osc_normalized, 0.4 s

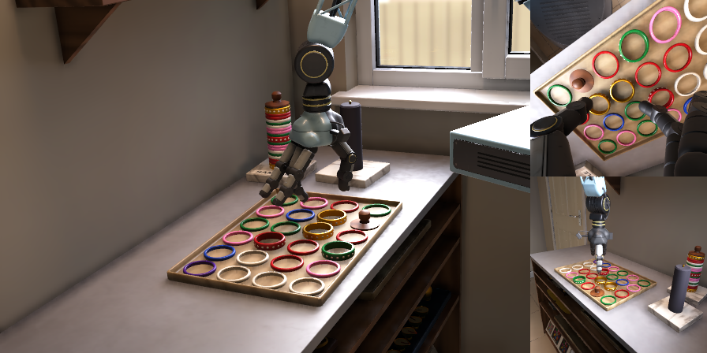R 457 312 117, 0 0 -100, 15 99 0, 79, tips 0 -57 176, 30 122 160, 0 46 178, -30 122 160. Camera -699 1263 671, 78 -54 -33, -59 -80 -8

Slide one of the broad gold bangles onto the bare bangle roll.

[0.208, -0.316, -0.263, -0.007, 0.003, -0.043, 0.03, 0.000, 0.025, 0.000, 0.000, 0.006, -0.004, 0.000, 0.008, 0.000, 0.000, 0.007, -0.004]
